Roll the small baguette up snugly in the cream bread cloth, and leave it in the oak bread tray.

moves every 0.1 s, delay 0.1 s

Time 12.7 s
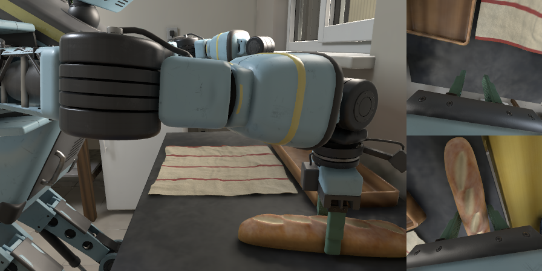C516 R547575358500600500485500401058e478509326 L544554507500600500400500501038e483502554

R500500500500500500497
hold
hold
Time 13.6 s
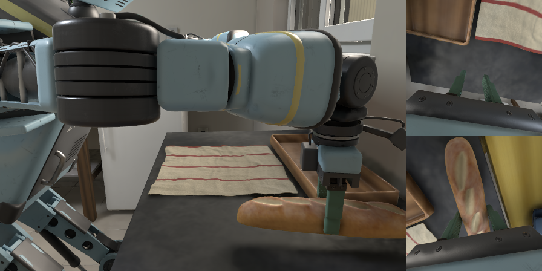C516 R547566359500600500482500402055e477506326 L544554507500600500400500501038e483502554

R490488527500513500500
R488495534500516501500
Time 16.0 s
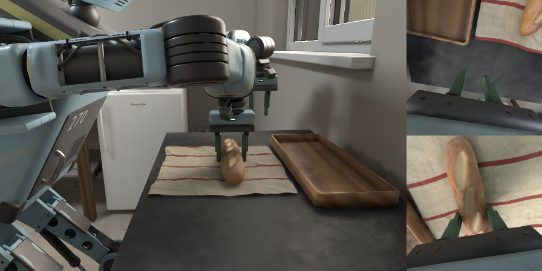C516 R516574443500600500400500500055e497502370 L544554507500600500400500501038e483501554

R500504500
hold
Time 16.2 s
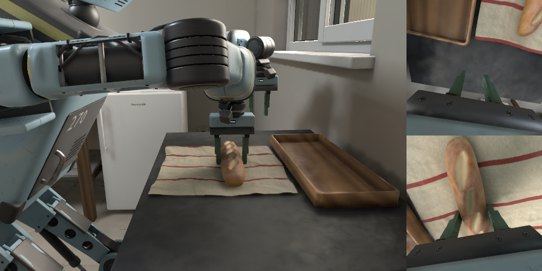C516 R516575443500600500400500500064e497503371 L544554507500600500400500501038e483501554

hold
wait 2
R500494500 L500502495
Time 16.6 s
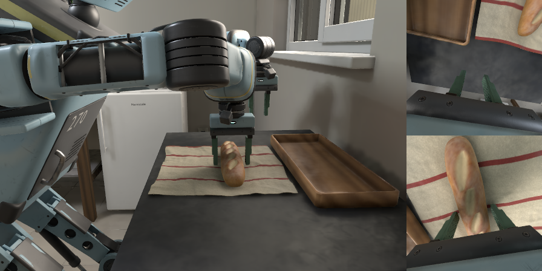C516 R517575443500600500400500500073e497503371 L544554507500600500400500501038e483501554

R500487500 L499504490
R502480498 L498506482
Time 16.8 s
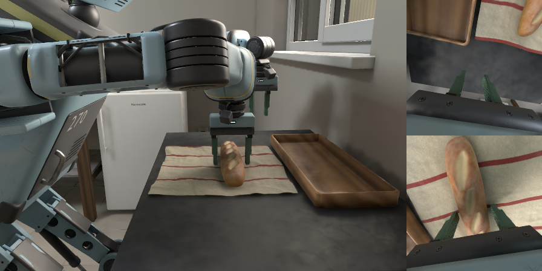C516 R517574443500600500400500500073e497503371 L544555506500600500400500501038e483502553

R505475494500500500492 L497508475
R510476487 L496510467
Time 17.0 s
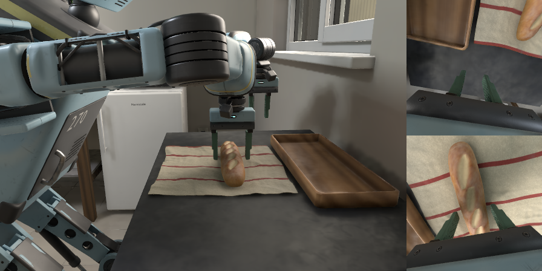C516 R517570443500600500400500500073e496501370 L544556502500600500400500501038e484502552

R516481479500500500487 L496512463
R524489471e495494481 L496513462e512503477
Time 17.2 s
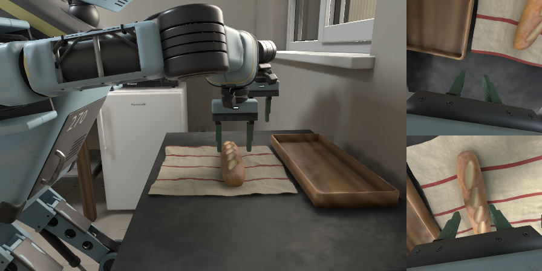C516 R519565440500600500400500500065e496498368 L543558495500600500400500501038e487503548

R529498465500500500490e494500480 L497513463e512502475
R531504463e496504480 L497514466
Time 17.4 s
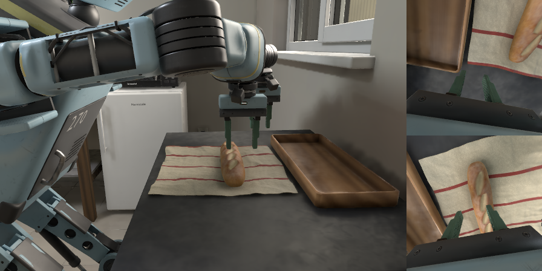C516 R524562434500600500400500500054e495497363 L542561487500600500400500501038e489504543

R531508464500500500495e496508484 L497517471
R527514470e498510489 L498519480
